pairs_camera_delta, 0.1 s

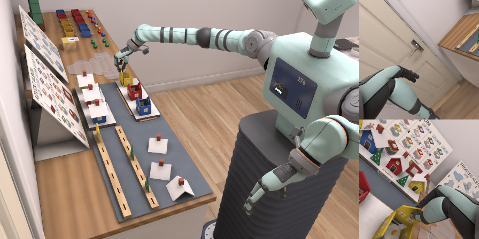R -279 -236 1510, -15 80 57, -94 6 -33, 0, tips 13 34 105, 14 45 105, 5 37 55. L 194 185 717, -8 79 60, 91 -20 37, 81, tips 13 10 103, 18 -89 104, 3 -90 105. Base. Camera 849, 8 -79 -60

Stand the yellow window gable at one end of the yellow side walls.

R: position x=+1 y=+0 z=-2 rotation rx=+0.1 ry=+0.0 rz=+0.0 thumb thumb_x=+1 thumb_y=+7 thumb_z=-2 index index_x=+1 index_y=-7 index_z=-2 middle middle_x=+0 middle_y=+0 middle_z=+1 | L: position x=+0 y=+0 z=+0 rotation rx=+0.1 ry=+0.0 rz=+0.0 | base forward=+0 left=+0 turn_left=+0.0
